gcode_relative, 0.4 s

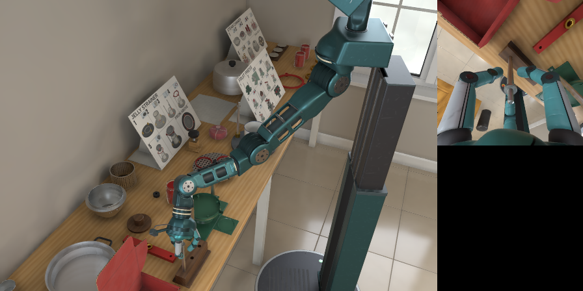R 536 372 966, 0 0 -100, -9 -100 0, 31, tips 0 -23 152, 20 12 152, -20 12 152. Base. Camera 328 1305 2144, 7 -79 -61, -100 -10 0

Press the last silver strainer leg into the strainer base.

G91 G1 X0.0 Y0.0 Z0.0 A0.0 B0.0 C0.0 S19.4
M100 (thumb) 0.0 6.8 -0.1
M100 (index) -5.3 -3.2 0.7
M100 (middle) 3.8 -3.0 -0.3
